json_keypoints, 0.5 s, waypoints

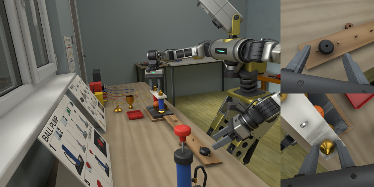R 458 -175 154, 0 0 -100, 91 -43 0, 37. L 384 430 69, 65 -39 -65, -53 -85 -2, 68. Base. Camera 767 1084 463, -16 -95 -25, -98 18 -8
{"right": {"points": [458.4, -174.3, 273.7, 432.8, -162.5, 153.7, 484.1, -186.6, 153.8]}, "left": {"points": [306.0, 477.6, 147.3, 360.6, 393.2, 68.5, 407.2, 467.3, 70.0]}, "base": [0.0, 0.0, 0.000]}

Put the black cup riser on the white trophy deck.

{"right": {"points": [483.5, -194.3, 323.6, 451.4, -177.0, 203.5, 516.1, -212.2, 203.7]}, "left": {"points": [326.4, 500.0, 147.9, 359.3, 405.7, 68.3, 422.7, 466.0, 71.2]}}
